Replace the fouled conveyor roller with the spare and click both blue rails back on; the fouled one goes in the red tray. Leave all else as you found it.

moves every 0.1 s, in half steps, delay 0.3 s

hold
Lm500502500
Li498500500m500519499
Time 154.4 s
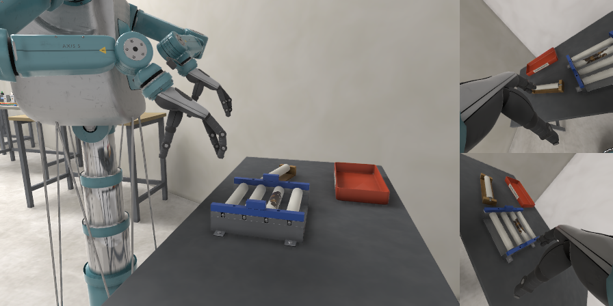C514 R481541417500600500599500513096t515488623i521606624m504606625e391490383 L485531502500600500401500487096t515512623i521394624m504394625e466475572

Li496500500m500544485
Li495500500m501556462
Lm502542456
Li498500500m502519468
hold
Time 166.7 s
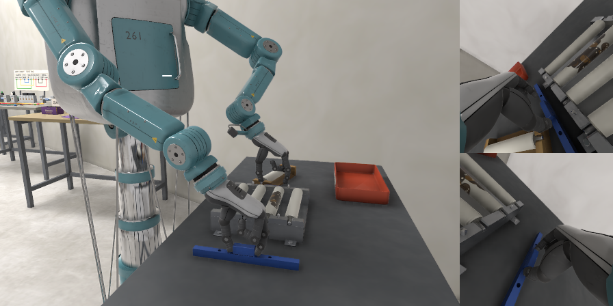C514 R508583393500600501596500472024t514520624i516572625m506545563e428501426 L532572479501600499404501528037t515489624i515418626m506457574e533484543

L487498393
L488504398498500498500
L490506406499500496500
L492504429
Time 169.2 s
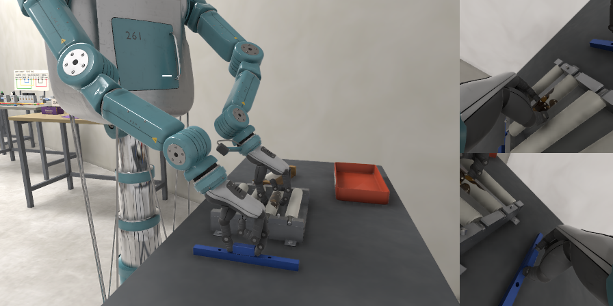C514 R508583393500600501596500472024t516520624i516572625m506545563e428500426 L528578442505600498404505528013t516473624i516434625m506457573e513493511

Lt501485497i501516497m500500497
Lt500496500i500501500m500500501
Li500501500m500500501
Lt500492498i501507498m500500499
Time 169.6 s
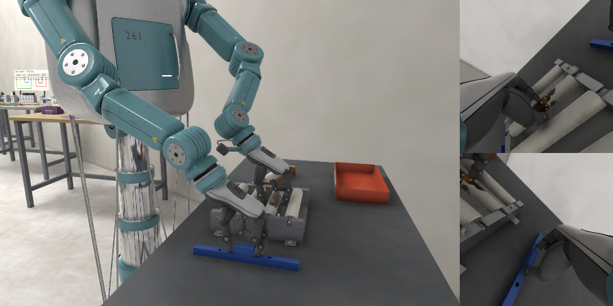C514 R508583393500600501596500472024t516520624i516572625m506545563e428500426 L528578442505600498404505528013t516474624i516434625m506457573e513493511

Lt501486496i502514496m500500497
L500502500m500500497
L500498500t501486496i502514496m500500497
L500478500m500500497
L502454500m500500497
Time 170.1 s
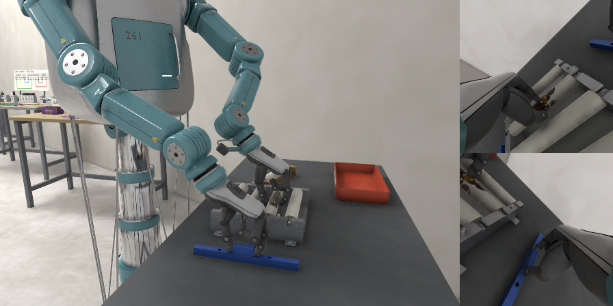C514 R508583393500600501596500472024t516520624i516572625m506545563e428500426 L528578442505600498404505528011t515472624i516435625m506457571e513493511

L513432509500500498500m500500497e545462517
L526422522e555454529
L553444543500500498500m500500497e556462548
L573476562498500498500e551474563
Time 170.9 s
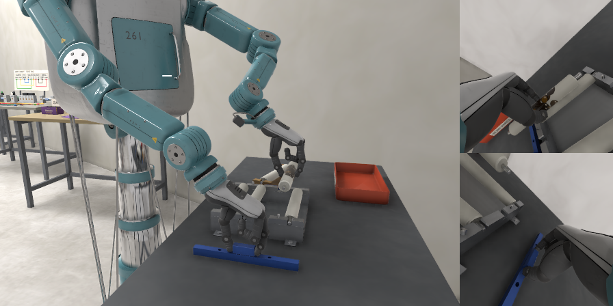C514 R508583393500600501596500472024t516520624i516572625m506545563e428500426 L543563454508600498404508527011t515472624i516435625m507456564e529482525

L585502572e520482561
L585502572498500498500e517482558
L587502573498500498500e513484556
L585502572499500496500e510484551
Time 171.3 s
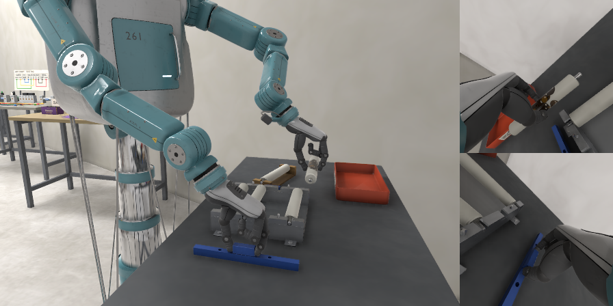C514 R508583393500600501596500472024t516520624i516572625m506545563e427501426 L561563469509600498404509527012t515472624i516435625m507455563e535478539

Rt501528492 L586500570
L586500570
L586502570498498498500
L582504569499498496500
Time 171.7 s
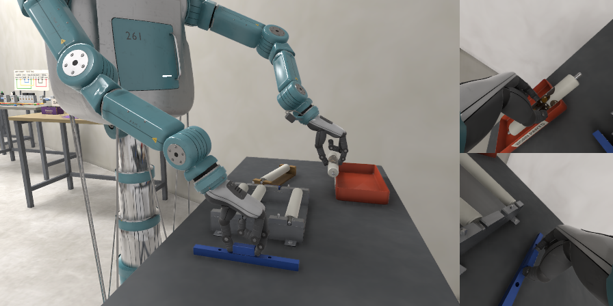C514 R508583393500600501596500472024t516520624i516572625m506545563e427501426 L580564484511599497404512527012t515472624i516435625m507455563e537475550

L571516561e497506505
L558530548500500498500e494514489
L533536527
L514536513
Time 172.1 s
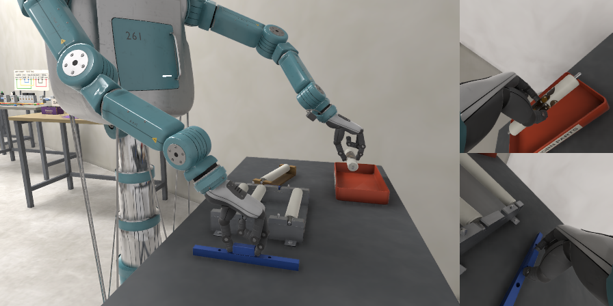C514 R508583393500600500596500472024t515520624i516572625m506545563e428500426 L597565498513599496404513526012t515472624i516435625m507455563e537475555

L504522503
L500508500
hold
hold
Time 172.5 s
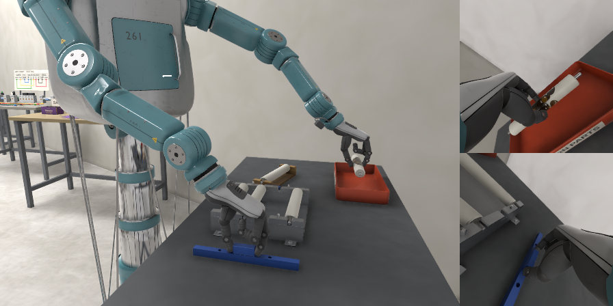C514 R508583393500600501596500472024t515520624i516572625m506545563e428501426 L602572502513599496405514527012t515472624i516435625m507455563e535480551

L500518498
L498536498500498498500
L496544497502496498500
L498540498
L500530500
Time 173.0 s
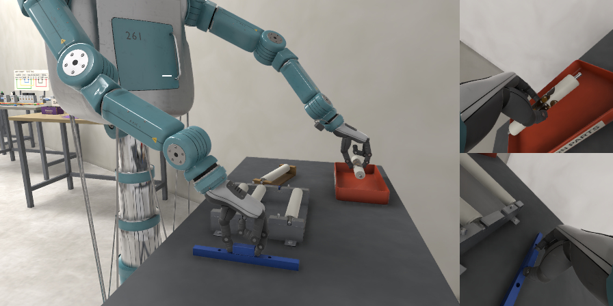C514 R508583393500600500596500472024t515520624i516572625m506545563e428501426 L602575502513599496405514526012t515472624i516435625m507455563e534483548

L500522500
L500518500
L500516500
hold
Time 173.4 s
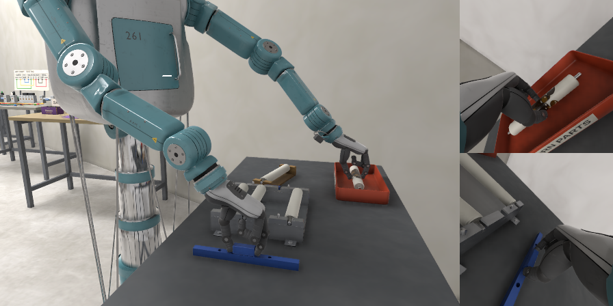C514 R508583393500600501596500472024t515520624i516572625m506545563e428501426 L602582502514599498404514525012t515472624i516435625m507455563e529489542

L500502498
hold
Rt503528492
Lt502490497i501511497
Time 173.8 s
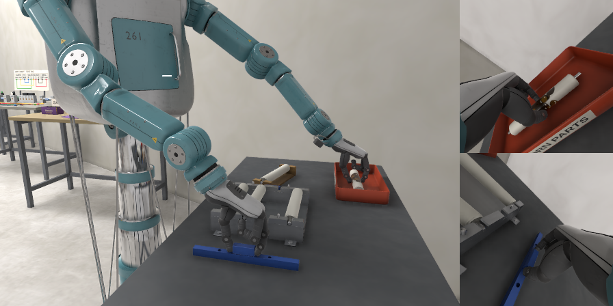C514 R508583393500600501596500472024t515520624i516572625m506545563e428501426 L602584502514599498404514525012t515472624i516435625m507455563e527492539

Lt500497499i500504499
Lt500501500i500499500
Lt500501500
Lt500502500i500498500
L500502500t500502500i500498500
hold
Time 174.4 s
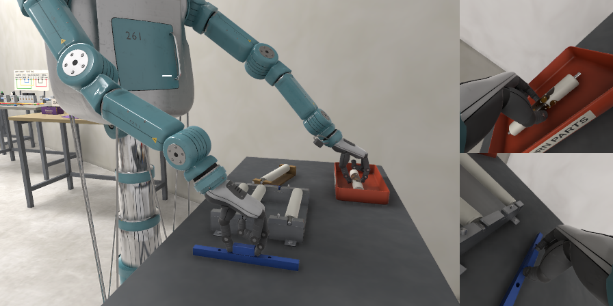C514 R508583393500600501596500472024t515520624i516572625m506545563e428501426 L602584502514599498404514525014t515473624i516433625m507455563e527492539

hold
L500496500
L500478500
L500454500t500501500m500500502
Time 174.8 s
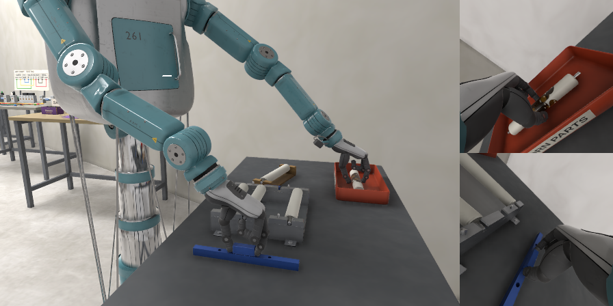C514 R508583393500600501596500472024t515520624i516572625m506545563e428501426 L602585502514599498404514525016t515475624i516431625m507455563e527492539

L491428502500506502500t500502500i500499500m500501505e549426571
L475418505501510506500m500500506
L440442513503512507500i500498500m500500506
L409472516501512506500m500500506
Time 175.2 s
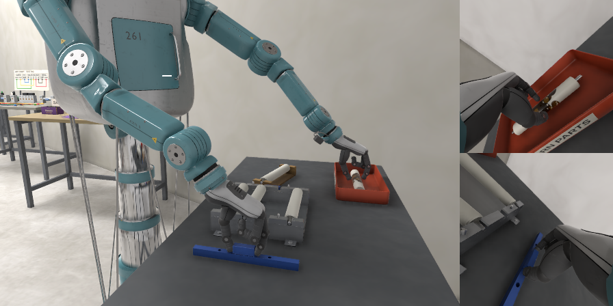C514 R508583393500600501596500472024t515520624i516572625m506545563e428501426 L601578502514599498404514525017t515475624i516431625m507456564e534483548

L394492520501510506500t501501501m500501505
L390500521501510506500
L390502519501512506500e493490547
L390504519503512507500e492490539
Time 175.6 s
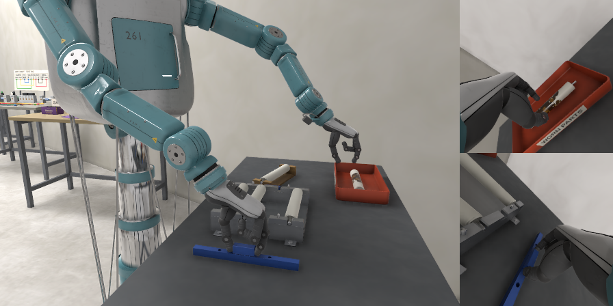C514 R508583393500600501596500472024t515520624i516572625m506545563e428501426 L587568505511599497406511533019t515477624i516429625m507456572e536474565

L391504517503510507500e489498533
L393504517501510504500e488502530
L396502518501510504500e489504526
L405502518501510504500e490504520
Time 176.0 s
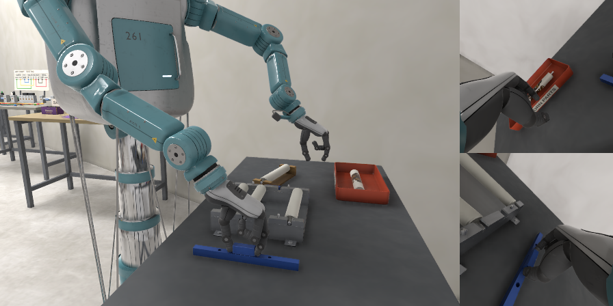C514 R508583393500600501596500472024t515520624i516572625m506545563e428501426 L564568509507600498409507541020t515478625i516429625m507457574e534472574

L428502514501508504500
L452502507501504504500
R500500500 L475502503
L492502500
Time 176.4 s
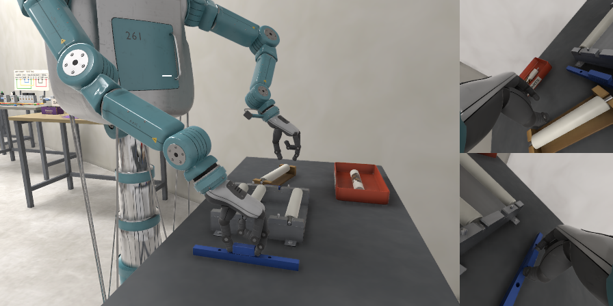C514 R508583393500600501596500472024t515520624i516572625m506545563e428500426 L543568513504600499412504547020t515477625i516429625m507457574e532473579

hold
hold
L502518500502506502500t500503500i500497501
L502536498501510504500t500504500i500496501
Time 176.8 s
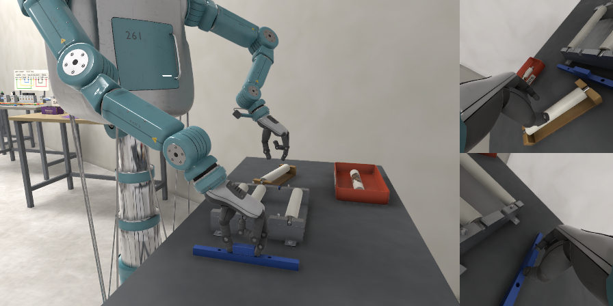C514 R508583393500600501596500472024t515520624i516572625m506545563e428500426 L539568513503600499412503548020t515477625i516429625m507457574e532474579

L500546498501510504500
L500544500502508502500
L500536500
L500524500
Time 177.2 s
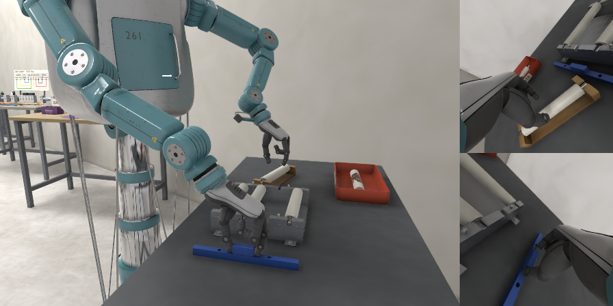C514 R508583393500600501596500472024t515520624i516572625m506545563e428500426 L539575513500600500415501552024t515481625i516425626m507457574e532476577

L500518500
L500516500
L500512500
hold
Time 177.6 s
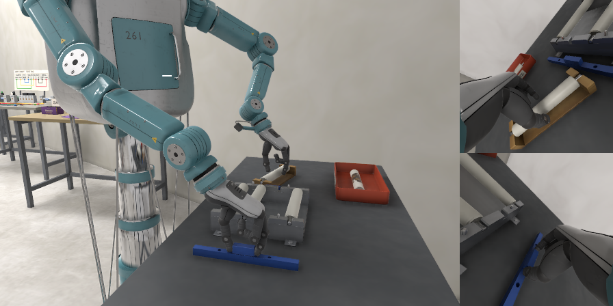C514 R508583393500600501596500472024t515520624i516572625m506545563e428500426 L539581513500600500416500554025t515481625i516425626m507457574e531480575

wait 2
Lt500493500i500507500
hold
Li500507500
Rt504528493i503473492 Lt500495500i500508500
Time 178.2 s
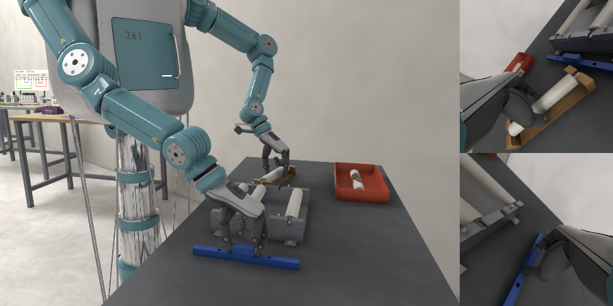C514 R508583393500600501596500472024t515520624i516572625m506545563e428500426 L539582513500600500416500554025t515481625i516425626m507457574e531481575

Lt500495500i500507500
Lt500495500i500505499
Lt500494498i500508497
Lt501489497i502513496m500500497
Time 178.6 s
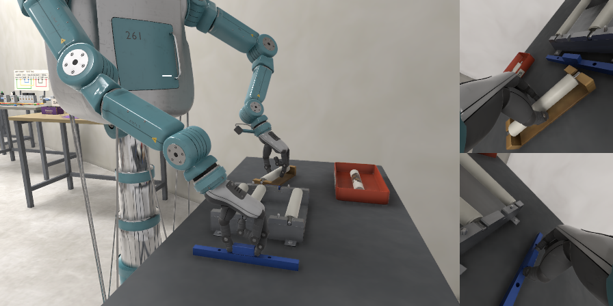C514 R508583393500600501596500472024t516520624i515572625m506545563e428500426 L539582513500600500416500554014t515474625i516434626m507457574e531481575

Lt501483495i502518494
Li503516495m500500497
Rt501528492 L500488500t501483495i502517495m500500497
L500466500i503517495m500500497e508478510
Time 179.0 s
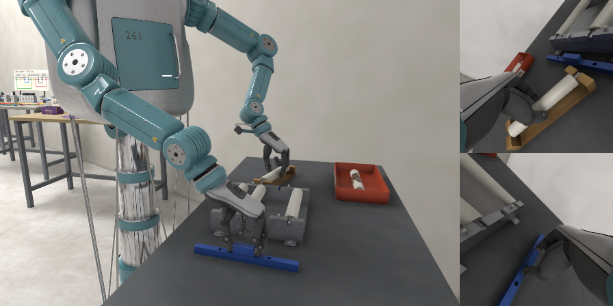C514 R508583393500600501596500472024t517520624i514572625m506545563e428500426 L539582513500600500416500554012t515473625i515436626m507457572e531481575

L500440498500496500500m500500497e511464518
L499416496498492500500e509454524
L497414475498490498500m500500497e508466510
Rt500527492i505472491 L491436443500488498500e513492474
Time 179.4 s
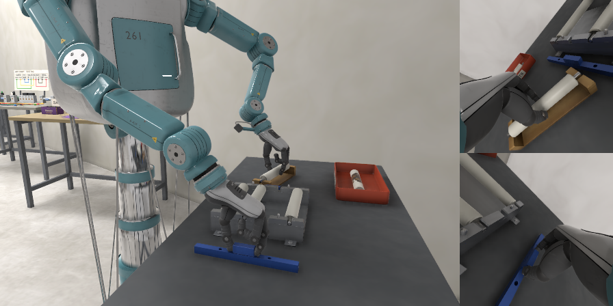C514 R508583393500600501596500472024t517520624i514572625m506545563e427501426 L539577513500600500416500554011t515473624i515436626m507457569e532476577

L487464414500488498500e517518436
L486486399498490498500m500499497e516530411
L486498395498490500500
L486500395498490498500
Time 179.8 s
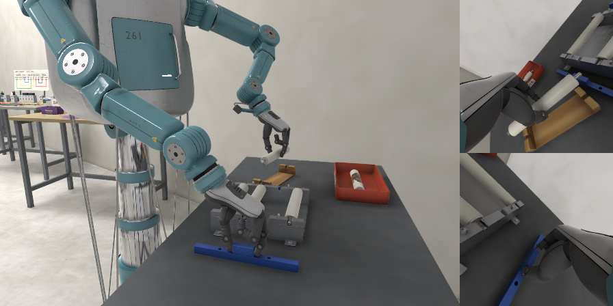C514 R508583393500600500596500472024t517520624i516572625m506545563e428501426 L538562505502600500412502547011t515473624i516436626m507457566e535474572

L484502397500490498500
L484502397500490498500e486528397
L486502395498490498500e482522398
L486502395498490498500e473520401
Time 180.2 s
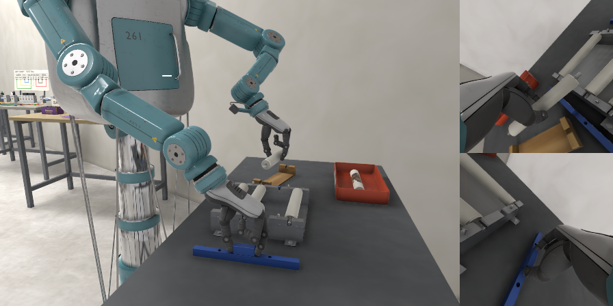C514 R508583393500600500596500472024t515520624i517572625m506545563e427501426 L535561486503600499409503541012t515473624i516436626m507456563e535479557

L484502395498490500500e464520403
L484502397498492498500e458516404
L488512410498492498500e454516415
L490528429498494498500e451518431
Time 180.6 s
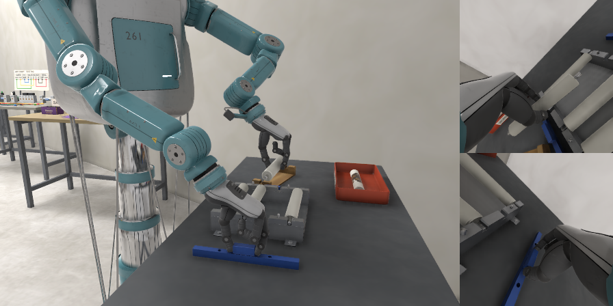C514 R508583393500600501596500472024t515520624i517572625m506545563e427501426 L532562464504600499406504534012t515473624i516436626m507456563e531485535

L493538454498496500500
Rt504528492 L498540479
L501530494
hold
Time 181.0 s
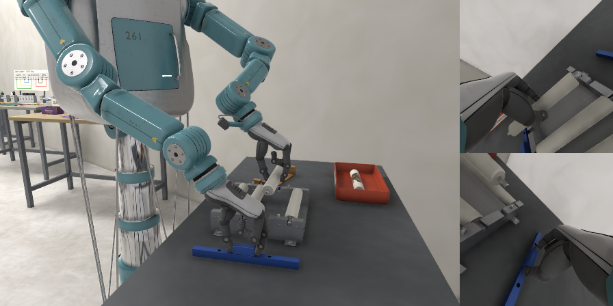C514 R508583393500600501596500472024t515520624i517572625m506545563e427501426 L528566444505600499404505528012t515473624i516436626m507456563e519490515

L500502500
hold
hold
L500510500500498498500
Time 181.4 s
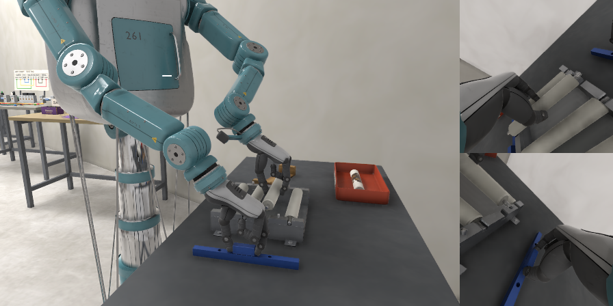C514 R508583393500600500596500472024t516520624i517572625m506545563e427501426 L528571442505600498404505528012t515473624i516436626m507456563e516491514

L500522500502498498500
L498522500
L500516500
L500514500
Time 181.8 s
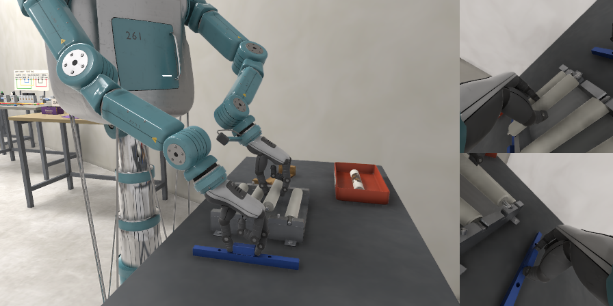C514 R508583393500600500596500472024t516520624i517572625m506545563e427501426 L528574442505600499404506527012t515473624i516436626m507456563e514493513

L500514500
L500514500
L500512500
L500508500
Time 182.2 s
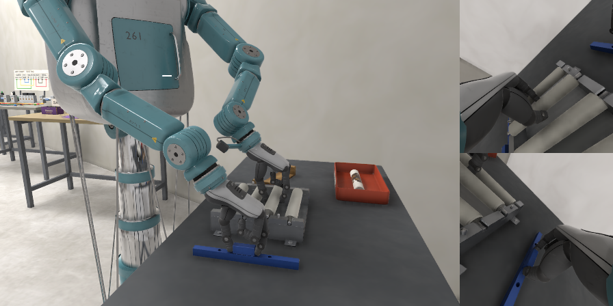C514 R508583393500600500596500472024t516520624i517572625m506545563e427501426 L528577442506600499404506527012t515473624i516436626m507456563e512494512

hold
hold
Lt502488497i502513496
Rt504528492 Lt500496499i500505499
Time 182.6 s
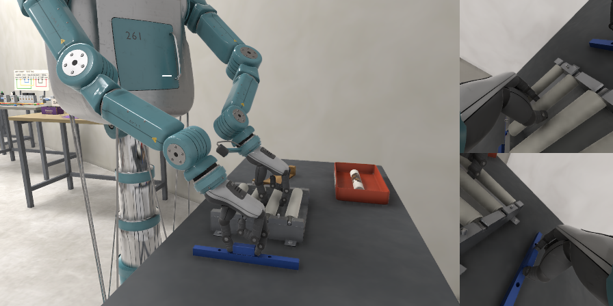C514 R508583393500600501596500472024t516520624i517572625m506545563e427501426 L528579442506600499404506527013t515473624i515435626m507456563e511495512

Lt500501500i500499500
Lt500501500i500499500
Lt500502500i500498500
Lt500502500i500498500
Lt500505500i500493500m500500502
Li500495499m500501506
Lt500502500m500502507
Lm499501507
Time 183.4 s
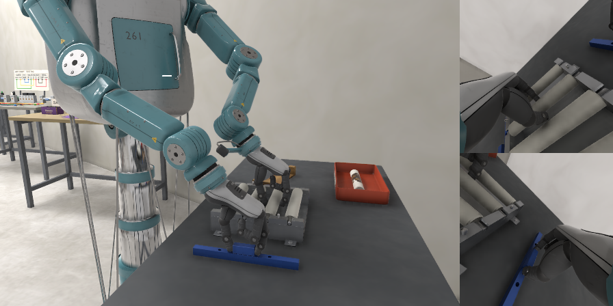C514 R508583393500600501596500472024t517520624i517572625m506545563e427501426 L528579442506600499404506527017t515476624i515432626m507456563e511495512

L500496500t500499500m499500505
L500480500i500501500m500499504
L502460502
L504442513e543470519
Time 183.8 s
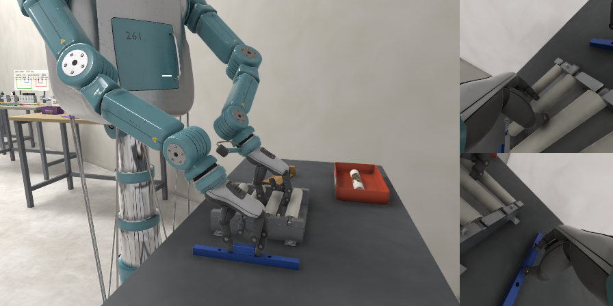C514 R508583393500600501596500472024t517520624i517572625m506545563e427501426 L528579442506600499404506527021t515478624i515428625m506457571e511495512

L504438531502498502500m500500501
L506456560501500504500
L509484587501500504500
L510502602501500504500
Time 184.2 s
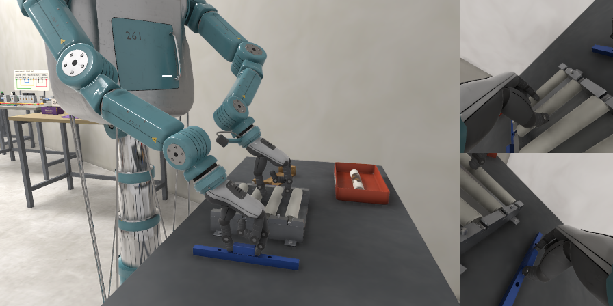C514 R508583393500600501596500472024t517520624i517572625m506545563e427501426 L528569444506600499404506527020t515478624i515429625m507457574e519490516

L508506602501500504500e536490585
L508506593501500504500e529486577
L510506584e520486571
L507506565502500502500
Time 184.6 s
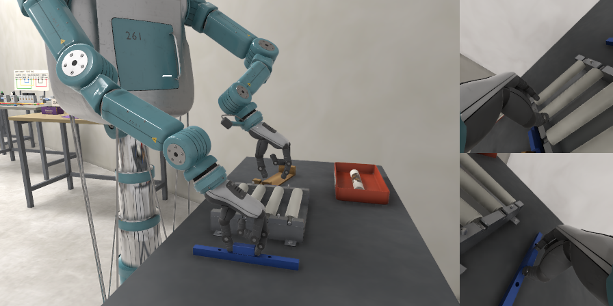C514 R508583393500600501596500472024t517520624i517572625m506545563e427501426 L530566462503600499404503527020t515478624i515429625m507457574e529488534

L504504544502500502500
L502502521
L501502506
hold
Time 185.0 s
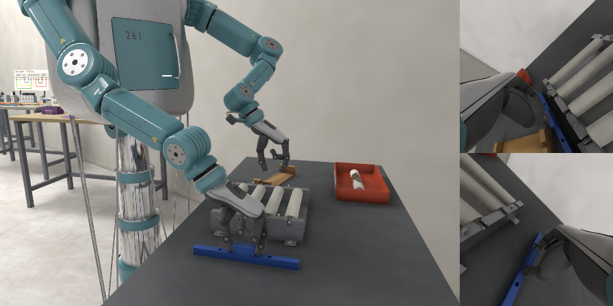C514 R508583393500600500596500472024t517520624i517572625m506545563e428500426 L532567478501600500404501527020t515478624i515429625m507457574e532486546

hold
L500512500t500503500i500496500
L500524500t500509500i500491500
L500532500500502500500t500512500i500488500
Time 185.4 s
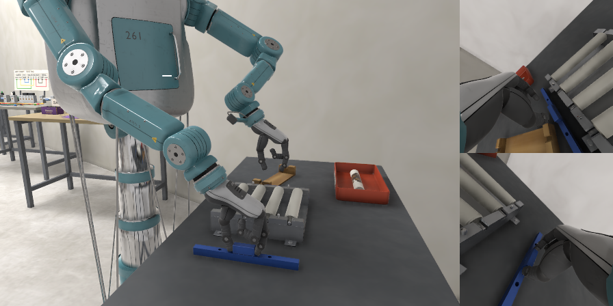C514 R508583393500600501596500472024t517520624i517572625m506545563e428500426 L532567480500600500404500527020t515478624i515429625m507457574e532486547

L502532500t500509500
L502532500
L500532500
L500532500
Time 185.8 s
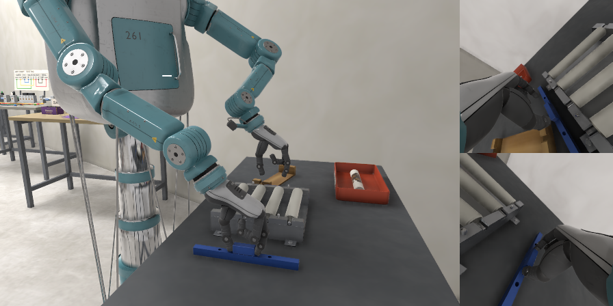C514 R508583393500600501596500472024t517520624i517572625m506545563e428500426 L532572480500600500404500527034t515487624i515419625m507457574e531488546

L500530500e494510489
L500526498
L500520500
L500512500
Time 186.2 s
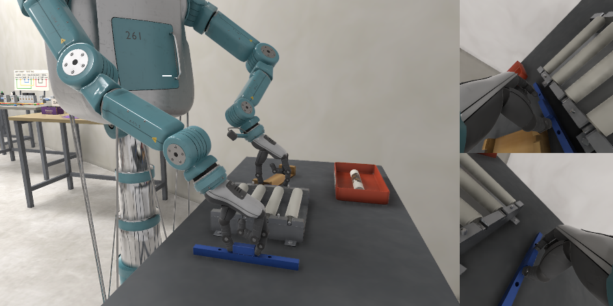C514 R508583393500600501596500472024t517520624i517572625m506545563e428500426 L532579480500600500404500528038t515489624i515416625m507457574e528491545

hold
L500500500
hold
Lt500496500i499503500
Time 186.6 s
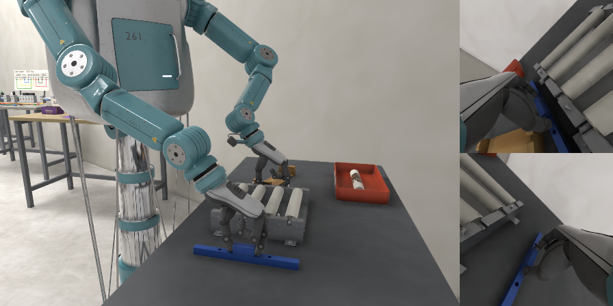C514 R508583393500600501596500472024t517520624i517572625m506545563e427501425 L532583480500600500404500528038t515489624i515416625m507457574e527493543

Lt500494500i499506500
Li500505500
Lt500496500i500505500
Lt500497500i500505500
Lt500497500i500505500
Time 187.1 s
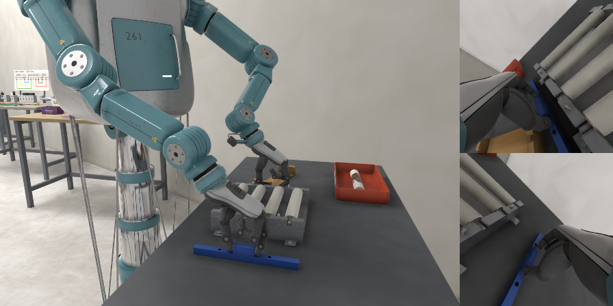C514 R508583393500600501596500472024t517520624i517572625m506545563e427501425 L532583480500600500404500528031t515485624i515421625m507457574e527493544

Lt500496500i500505500
Lt501500500i501500500
Lt501495499i501505499m500500499
Lt501489498i501511498m500500497
R500498500 L500498500t501484497i502516497
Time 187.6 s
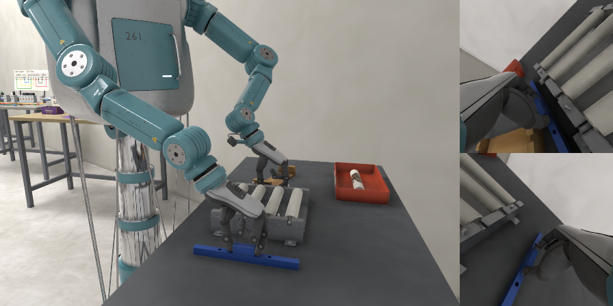C514 R508583393500600501596500472024t517520624i517572625m506545563e427501426 L532583480500600500404500528025t515481624i515426625m507457574e527493544

R500480500 L500486500m500500497
R500456500 L500470500t501484497i502516497m500500497
R501428504 L500450500i501515497m500500497
R504412513 L500434498m500500497
R510424541 L498426489m500500497e522464504
R521450569500498502500 L496430477e518468489
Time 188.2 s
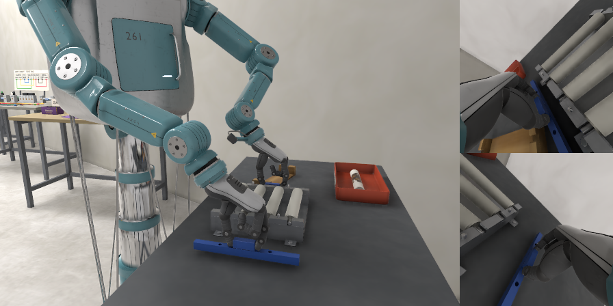C514 R508577393500600500596500472024t517520624i517572625m506545563e420504423 L532579480500600500404500528024t515481624i516427625m507457570e529490545

R527476589 L491454462m500500497e506484471
R528494593500500500500 L488482449e494500458
R523504578 L489502455
R517512558 L494514468m500499498
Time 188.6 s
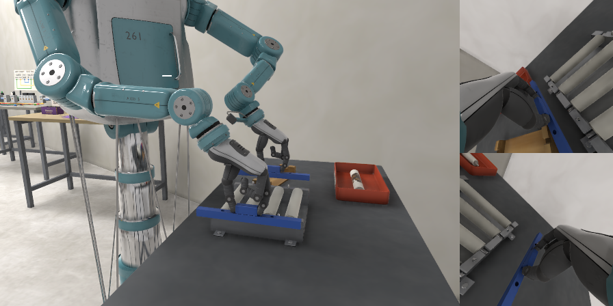C514 R511563404499600500596501473024t517520624i517572625m506545563e418507426 L532564477500600500404500527024t515481624i515427625m507457567e533485544

R511518535 L497518483
R505522517 L498518491
R501516506 L498512498
hold
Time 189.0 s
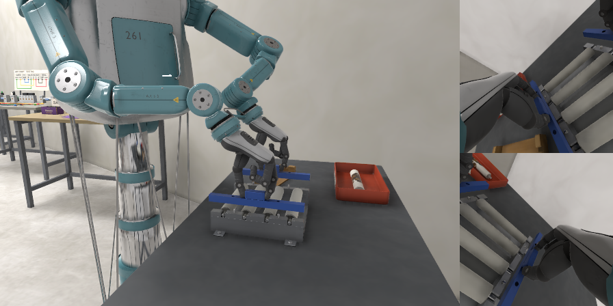C514 R515564419500600500596500472024t517520624i517572625m506545563e421509432 L530565468500600500404500527024t515481624i515427625m507456564e530487537

hold
hold
R498500498498500500500 L500500502498502502500
R497500493496500499500 L500502502496502501500
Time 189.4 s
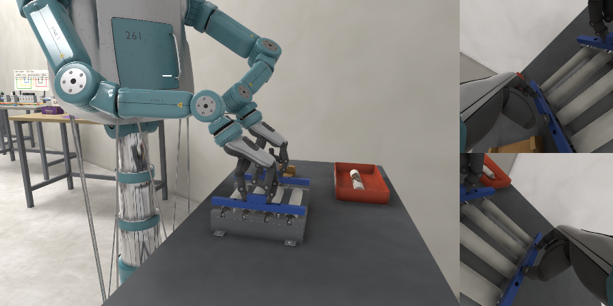C514 R516567420500600500596500472024t517520624i517572625m506545563e421509433 L529567468500600500404500528024t515481624i515427625m507456563e529488536

R497502495
R498504498 L500502500
L500504500
R500504500 L500504500
